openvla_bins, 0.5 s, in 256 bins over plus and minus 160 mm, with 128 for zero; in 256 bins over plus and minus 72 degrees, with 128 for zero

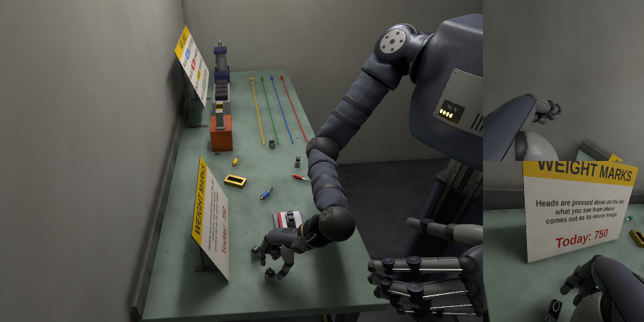R 75 266 754, -20 90 38, -70 -41 59, 22, tips 15 21 124, 15 73 125, 6 43 74, -10 40 66, -21 39 59. L 200 107 384, -65 1 76, 71 -35 61, 96, tips 15 12 123, 21 -106 124, 4 -106 125, -13 -107 122, -28 -104 102. Base. Camera 714, -4 -80 -60

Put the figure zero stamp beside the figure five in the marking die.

127 138 133 128 128 128 61 128 125 128 128 131 128 128 128 129 128 128 129 128 128 129 128 128 128 128 128 128 255 128 128 128 128 128 128 128 128 128 128 128 128 128 128 128 128 128 128
